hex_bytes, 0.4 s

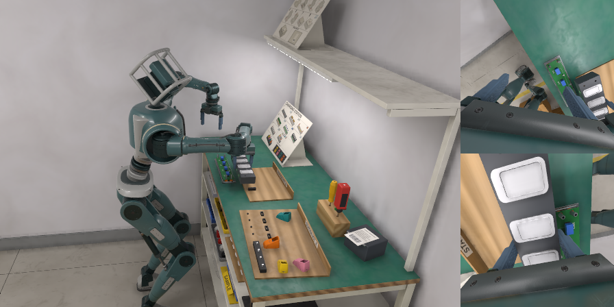R 110 915 1815, 0 100 0, -98 0 -18, 74. L -69 784 2054, 0 100 0, 84 -1 -54, 110. Base. Camera 997, 2 42 91, 100 -5 0

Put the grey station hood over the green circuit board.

494A7C7FA8028047E5696800800800800800800000800800800
